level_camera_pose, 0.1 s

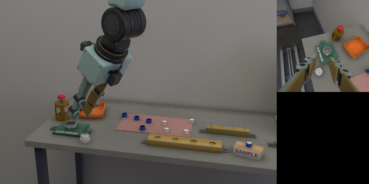R -173 447 1065, -41 85 34, 64 -1 77, 44. Camera 544, 0 34 94, 100 0 0
R457612516459585534564499577044

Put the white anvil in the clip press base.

R459617513456582536563500578044
